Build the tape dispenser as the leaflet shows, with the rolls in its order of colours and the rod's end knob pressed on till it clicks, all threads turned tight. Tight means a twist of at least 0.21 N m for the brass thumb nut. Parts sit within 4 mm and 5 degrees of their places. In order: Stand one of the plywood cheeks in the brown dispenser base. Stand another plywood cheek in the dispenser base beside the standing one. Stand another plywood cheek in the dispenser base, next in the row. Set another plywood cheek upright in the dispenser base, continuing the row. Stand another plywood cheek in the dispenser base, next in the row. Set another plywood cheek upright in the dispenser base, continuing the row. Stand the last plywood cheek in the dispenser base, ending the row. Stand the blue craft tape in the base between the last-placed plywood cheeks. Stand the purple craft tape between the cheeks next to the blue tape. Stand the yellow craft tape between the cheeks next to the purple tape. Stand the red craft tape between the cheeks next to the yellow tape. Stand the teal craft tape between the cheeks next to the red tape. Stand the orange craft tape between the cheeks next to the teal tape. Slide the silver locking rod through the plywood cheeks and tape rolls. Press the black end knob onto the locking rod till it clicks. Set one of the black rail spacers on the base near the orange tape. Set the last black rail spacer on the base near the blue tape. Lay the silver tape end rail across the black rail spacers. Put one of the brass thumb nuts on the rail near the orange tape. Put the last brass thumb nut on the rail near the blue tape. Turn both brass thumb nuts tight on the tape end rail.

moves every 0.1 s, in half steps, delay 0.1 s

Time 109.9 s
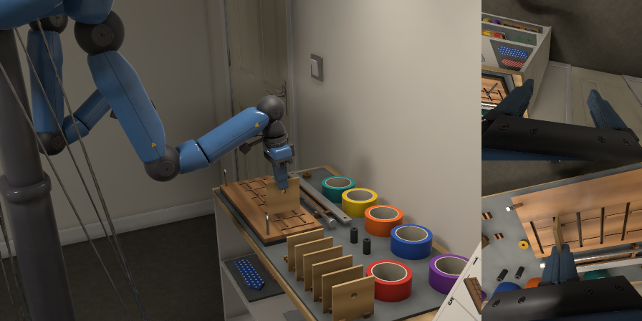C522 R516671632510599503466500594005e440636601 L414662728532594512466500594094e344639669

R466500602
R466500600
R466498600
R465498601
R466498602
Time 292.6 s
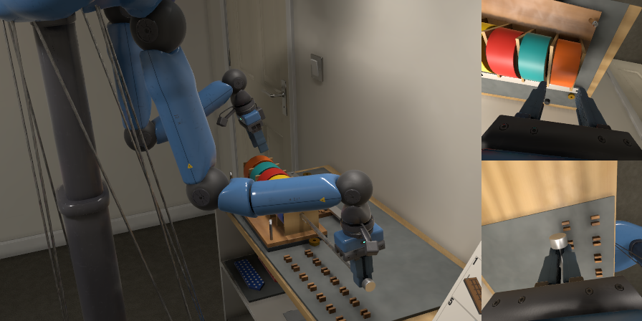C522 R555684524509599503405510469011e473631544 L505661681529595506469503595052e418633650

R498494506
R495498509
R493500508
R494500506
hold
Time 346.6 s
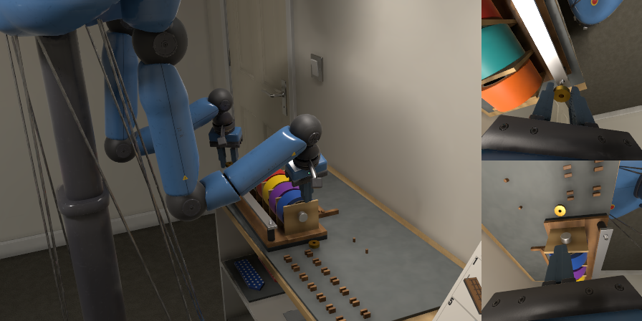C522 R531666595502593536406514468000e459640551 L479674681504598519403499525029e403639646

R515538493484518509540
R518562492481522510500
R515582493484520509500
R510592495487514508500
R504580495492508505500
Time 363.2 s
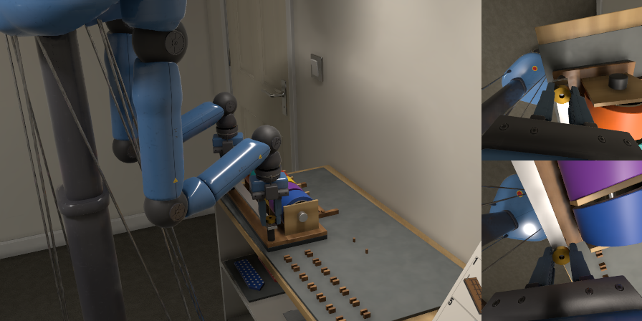C522 R507682595500600501600500505028e448640543 L479682681500600500599500489027e409640646

R501500498498598499500 L500500500500608500500
R501500498500590500500 L500500500500600500500
R501500498500556500500 L500500500500564500500
R501500498500520500500
hold
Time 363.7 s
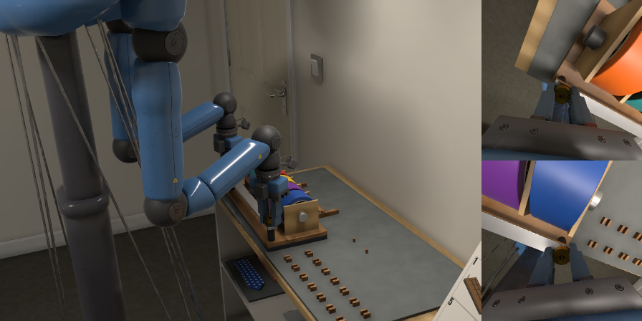C522 R507682595500600500579500438028e448640543 L479682681500600500561500421027e409640646

L500500500500500500500
R501500498500500500510 L500500500500500500510
R501500498500500500508 L500500500500500500509
hold
hold
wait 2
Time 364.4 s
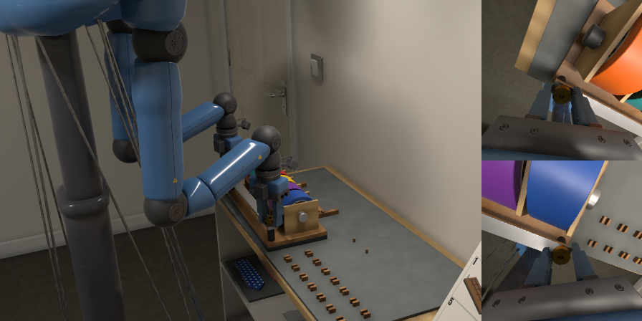C522 R507682594500600500579500438036e448640543 L479682681500600500561500421036e409640646

R499498502500492500500 L500500500500492500500
R497498501500456500500 L500500500500456500500
R500500500500418500500 L500498500500418500500
R500500500500400500500 L500498500500400500500
R500500500500396500500 L500500500500396500500
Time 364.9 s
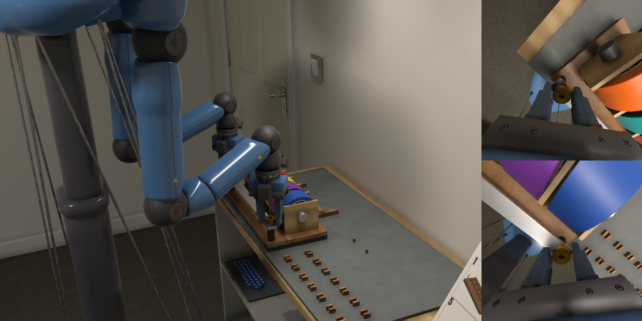C522 R507682595500600500597500475036e448640543 L479682681500600500588500453036e409640646

R500500500500396500500 L500500500500396500500
R500498500500396500500 L498500499500398500500
R500498500500396500500 L498500499500396500500
R500500500500396500500 L500500500500396500500
R500500500500396500500 L500498500500396500500
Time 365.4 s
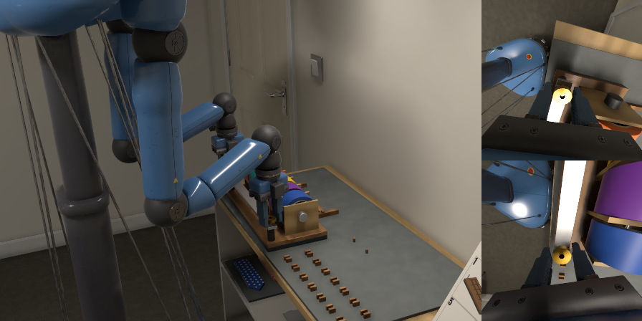C522 R507682595500600500567500574036e448640543 L479682681500600500583500555036e409640646

R500500500500396500500 L500498500500396500500
R498500499500396500500 L500500500500396500500
R498500499500398500500 L500500500500398500500
R500498500500396500500 L500500500500396500500
R500498500500396500500 L500498500500396500500
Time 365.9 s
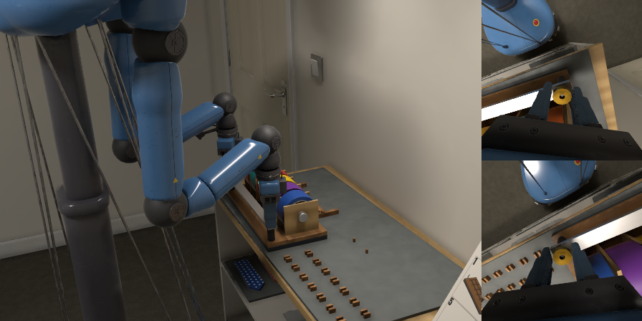C522 R507682595500600500476500597036e448640543 L479682681500600501500499600036e409640646

R500500500500396500500 L500498500500396500500
R500500500500396500500 L500500500500396500500
R500500500500396500500 L500500500500396500500
R500498500500396500500 L500500500500396500500
R500498500500398500500 L500500500500398500500
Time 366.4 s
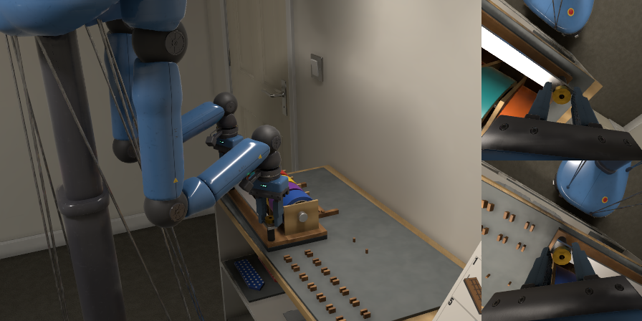C522 R507682595500600500406500533036e448640543 L479682681499600501417499556036e409640646

R500500500500398500500 L498500499500398500500
R500500500500396500500 L500498500500396500500
R500500500500396500500 L500498500500396500500
R500500500500396500500 L500500500501396498500
R500500500500396500500 L500500500501396498500
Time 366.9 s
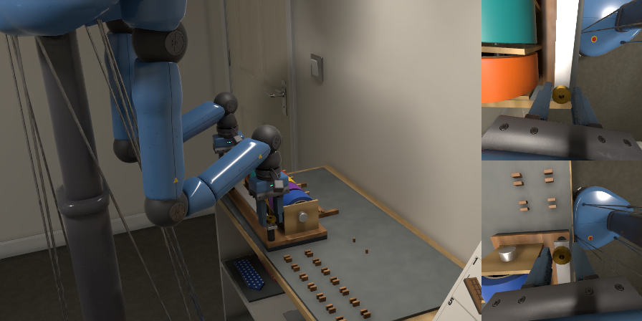C522 R507682595500600500414500449036e449640544 L479682681499600500404499471036e410640646

R500498500500396500500 L500498500500396500500
R498498499500396500500 L500498500500396500500
R500500500501398498500 L500500500500398500500
R500500500501398498500 L500500500500404500500
R500500500500396500500 L500500500500440500500
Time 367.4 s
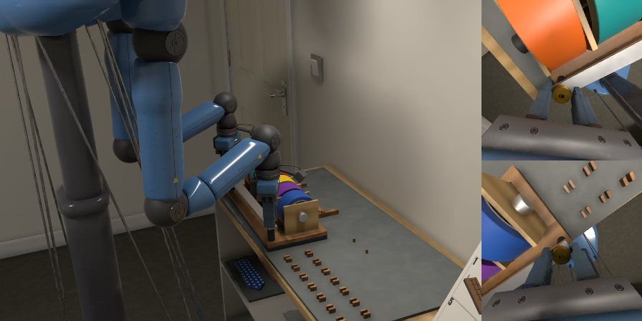C522 R507682595500600500504500400036e448640543 L479682681500600500478500402036e410640646

R500500500500402500500 L500500500500478500500
R500498500500440500500
R500498500500478500500
R500500500
R500500500500500500464 L498498499500502500464
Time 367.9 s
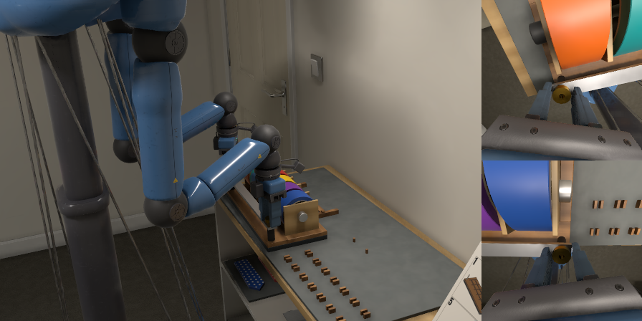C522 R507682595500600500550500413036e448640543 L479682681500600500488500401036e410640646

hold
L500500500
hold
hold
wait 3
R500500500500544500500 L500500500500540500500
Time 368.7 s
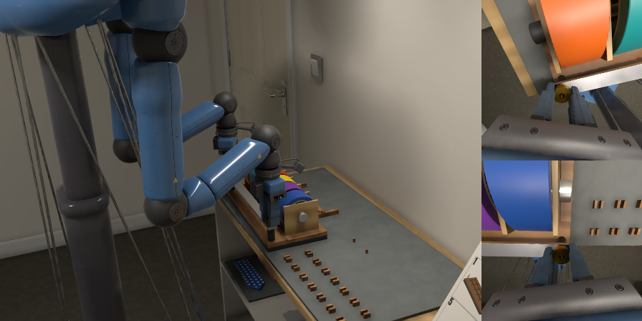C522 R507682595500600500550500413028e448640543 L479681681500600500487500401027e410640646

R500500500500588500500 L500500500500580500500
R500500500500604500500 L501500498500596500500
R501500498500604500500 L501500498498596499500
R501500498500604500500 L501500498498596499500
R501500498500604500500 L501500498500598500500
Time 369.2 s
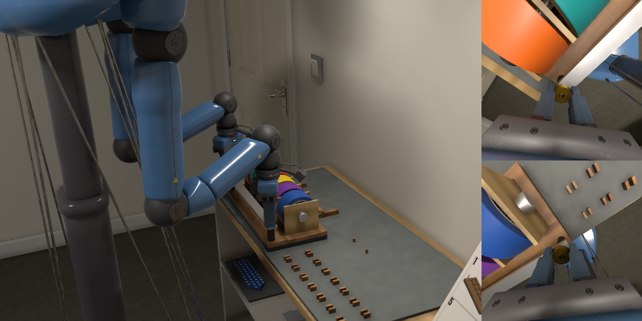C522 R507682595500600500480500402028e448640543 L479681681500600500429500430027e410640646

R500500500500604500500 L499500497500598500500
R500500500500604500500 L499500497500596500500
R501500498500604500500 L499500497500596500500
R501500498500604500500 L499500497500598500500
R501500498500604500500 L499500497500598500500
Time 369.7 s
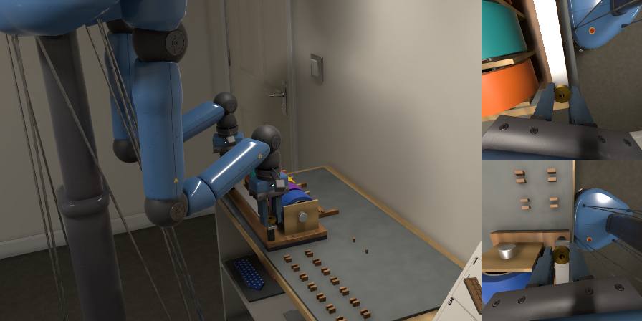C522 R507682595500600500407500462028e449640543 L479682682500600500401500514027e410640646

R501500498500604500500 L499500497500596500500
R501500498500604500500 L496500499500596500500
R501500498500604500500 L496500499500596500500
R499500497500604500500 L496500499499596502500
R499500497500604500500 L496500499499598502500
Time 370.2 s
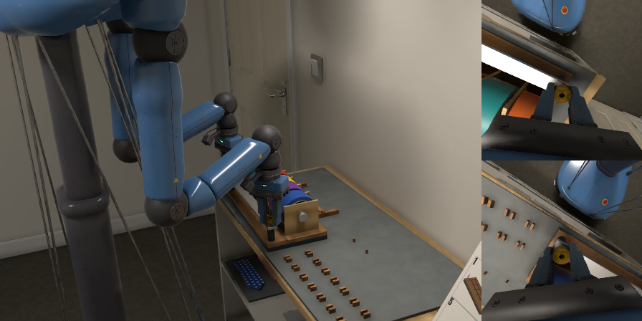C522 R507682595500600500423500564028e448640543 L479682681500600500459500591027e409640646

R499500497500604500500 L496500499500598500500
R499500497500604500500 L496500499500596500500
R499500497500604500500 L496500501500596500500
R498500499500604500500 L496500501500596500500
R500500500500604500500 L497500501502596501500
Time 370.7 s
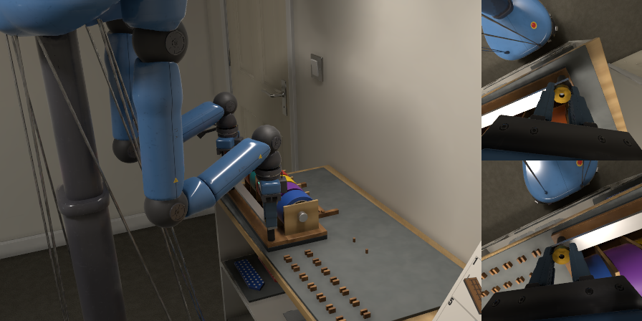C522 R507682595500600500510500599028e448640543 L479682681501600500547500588027e409640646

R500500500500604500500 L497500501502598501500
R500500500500604500500 L497500501500598500500
R498500499500604500500 L497500501500596500500
R498500499500604500500 L497500501502596501500
R498500499500604500500 L497500501500596500500
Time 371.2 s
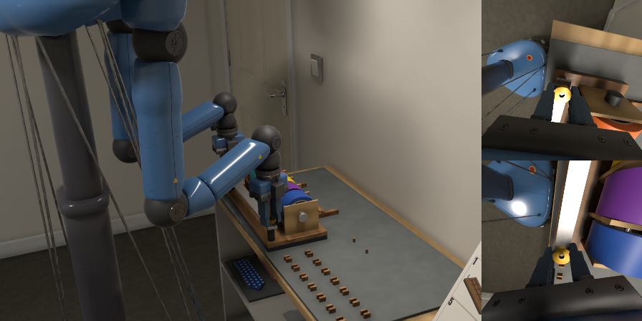C522 R507682595500600500588500547028e448640543 L479682681500600500599500516027e409640646

R500500500500602500500 L499500502500596500500
R500500500500602500500 L499500502502596501500
R500500500500604500500 L499500502500598500500
R500500500500598500500 L499500502500590500500
R500500500500562500500 L499500502500556500500
